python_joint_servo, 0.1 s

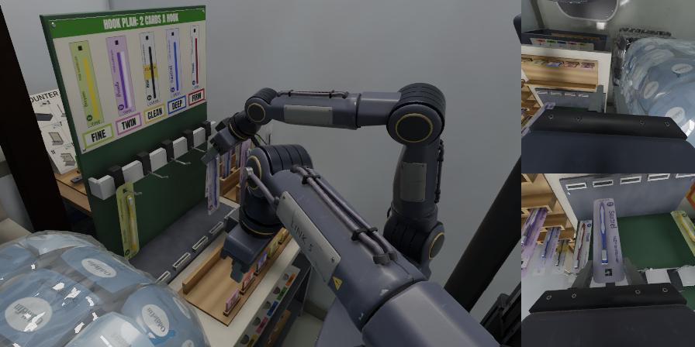R joints -66 37 -64 85 9 41 6, 591 -94 285, 63 0 -78, 0 100 0, 53. L joints -49 -13 -16 111 -27 83 35, 314 191 282, 21 0 -98, 0 100 0, 17. Torso joints 387. Base. Camera 124 518 721, 39 -75 -54, -86 -50 8
right.servo_j([-1.152, 0.648, -1.110, 1.476, 0.152, 0.717, 0.113])
right.gripper.move(0.053)
left.servo_j([-0.847, -0.224, -0.276, 1.943, -0.471, 1.441, 0.611])
left.gripper.move(0.017)
torso.move(0.387)
base.move(0.000, 0.000, 0.000)

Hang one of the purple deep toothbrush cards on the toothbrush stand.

right.servo_j([-1.138, 0.654, -1.102, 1.467, 0.157, 0.717, 0.109])
right.gripper.move(0.046)
